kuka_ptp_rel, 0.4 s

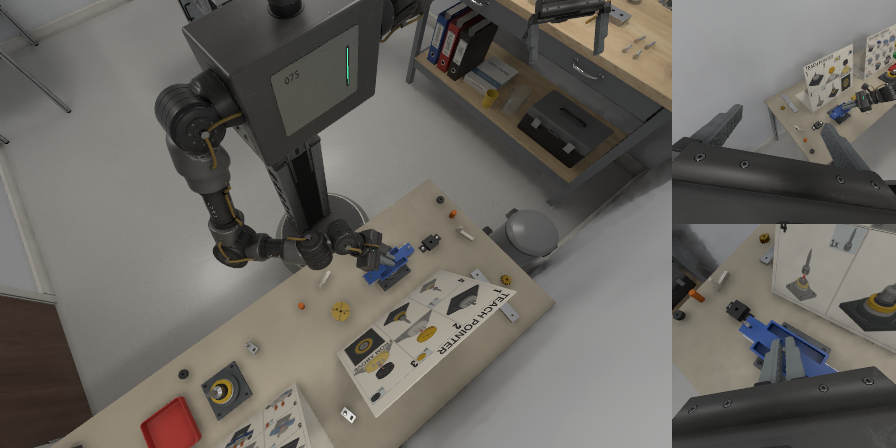R joints 10 18 -39 113 -34 -59 -138, 455 -33 931, 52 46 -72, 66 -75 0, 7. L joints -35 79 77 125 -70 23 -101, 420 448 1351, 67 -52 -53, -70 -69 -20, 110. Torso joints 902. Base. Camera 579 -297 1837, -33 22 -92, 64 77 -4

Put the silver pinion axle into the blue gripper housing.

R: PTP_REL {A1 -0.33, A2 0.15, A3 -0.80, A4 -1.30, A5 2.71, A6 1.16, A7 -2.25}
R: GRIP(0.0)
L: PTP_REL {A1 -0.05, A2 0.08, A3 -0.11, A4 -0.08, A5 0.11, A6 -0.05, A7 -0.02}
